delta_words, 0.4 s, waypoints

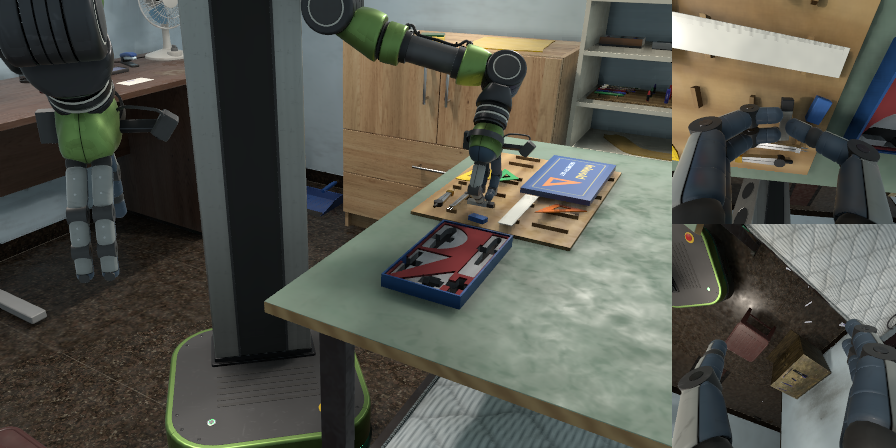R -241 280 597, 0 100 0, 18 0 -98, 126, tips 0 -75 146, 12 74 147, -12 74 147. L 270 457 1099, 0 100 0, -48 0 -88, 3, tips 0 10 129, 12 -10 130, -12 -10 130. Base. Camera 1247, 0 41 91, 100 1 0

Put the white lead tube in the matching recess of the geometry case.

R right 0 L left 26 up 33 near 83 tipaway 1 cw 24 tipright 1 close 3t500496498i500503498m500503498 B500500500
